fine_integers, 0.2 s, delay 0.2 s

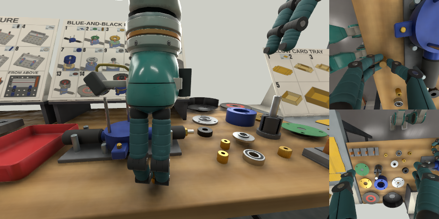R 358 -266 195, -1 0 -100, 1 100 0, 126, tips 0 -75 146, 12 74 147, -12 74 147. L 331 -14 23, -4 0 -100, 98 -21 -4, 6, tips 0 13 145, 12 -10 146, -12 -10 147. Base. Head -6 16. Camera 190 -10 147, 96 -10 -27, -11 -99 0
35758,-26622,19464,-136,-31346,-9,12610,0,-7496,14555,1152,7369,14672,-1152,7368,14672,33106,-1392,2272,-24244,-19580,444,594,0,1294,14511,1151,-1001,14638,-1151,-1019,14671,0,0,0,-1072,2759

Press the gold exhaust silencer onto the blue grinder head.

35776,-26638,19479,-136,-31346,-10,12610,0,-7487,14560,1151,7360,14675,-1152,7360,14675,33120,-1400,4727,-24245,-19578,445,0,0,641,14260,1151,-598,14513,-1152,-514,14477,-2,-12,0,-1078,2763
